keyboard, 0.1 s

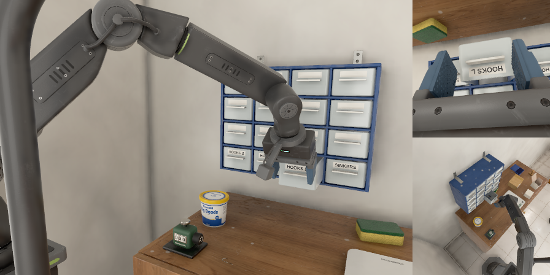R 194 189 641, 26 86 44, -86 0 51, 70. Camera 379, 0 17 99, 100 0 0

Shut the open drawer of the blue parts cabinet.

> d5 f3 w9 i1 l1
